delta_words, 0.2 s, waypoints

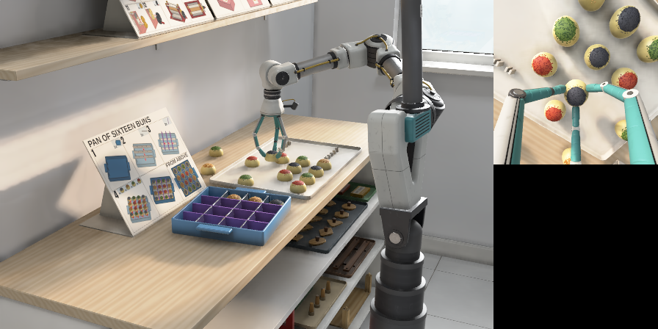R 86 757 2313, 0 100 0, -33 0 -94, 41, tips 0 -26 199, 24 14 199, -23 14 199. Base. Camera 821, 0 33 95, 100 0 0

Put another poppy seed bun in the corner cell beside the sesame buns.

R left 22 up 20 near 38 ccw 5 close 15t500507498i492495498m508495498 B500500500
